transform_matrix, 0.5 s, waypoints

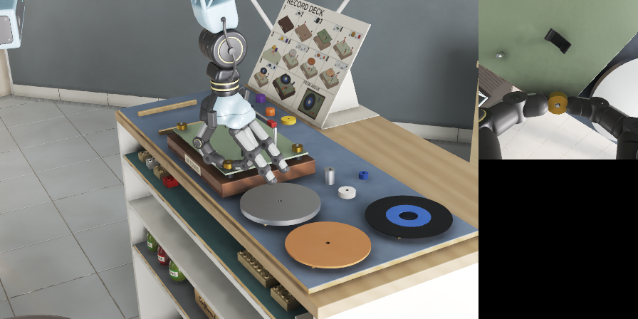R 577 -188 74, 0 0 -100, 75 -66 0, 18, tips 0 -23 157, 30 120 161, 0 19 158, -30 119 162. Base. Camera 290 -1661 795, 19 89 -42, 97 -22 -4
matrix: 0.665 0.747 0.001 0.577 0.747 -0.665 -0.004 -0.188 -0.002 0.003 -1.000 0.074; gripper: 0.018; thumb: 0.000 -0.023 0.157; index: 0.030 0.120 0.161; middle: 0.000 0.019 0.158; ring: -0.030 0.119 0.162
base: 0.000 0.000 0.000

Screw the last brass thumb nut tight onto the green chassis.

matrix: 0.989 -0.146 -0.002 0.578 -0.146 -0.989 -0.009 -0.189 0.000 0.009 -1.000 0.075; gripper: 0.002; thumb: 0.000 -0.009 0.150; index: 0.030 0.104 0.172; middle: 0.000 0.000 0.149; ring: -0.030 0.104 0.172
